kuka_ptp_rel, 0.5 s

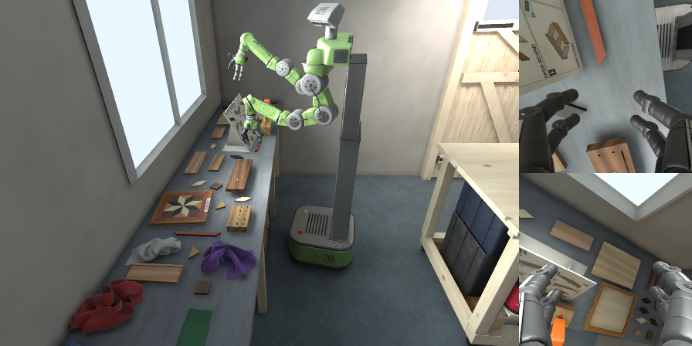R joints 9 41 74 13 44 -125 86, 703 -299 1239, 47 -8 -88, 54 -76 35, 122, tips 19 -69 147, 18 69 146, -18 69 147, -18 -69 147. L joints -14 -25 84 49 53 -138 58, 462 101 920, 0 0 -100, -99 15 0, 70, tips 19 43 146, 18 -43 146, -18 -43 146, -18 43 147. Torso joints 736. Base. Camera -95 1751 1729, 26 -82 -51, -96 -28 -5

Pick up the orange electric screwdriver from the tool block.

R: PTP_REL {A1 -0.32, A2 0.27, A3 -0.33, A4 -0.05, A5 -0.32, A6 0.10, A7 0.12}
R: GRIP(122.1)
L: PTP_REL {A1 0.34, A2 0.21, A3 -0.22, A4 -0.07, A5 0.07, A6 0.07, A7 -0.35}
L: GRIP(70.3)
SET_base({forward -43.1, left -112.2, turn_left -5.26})
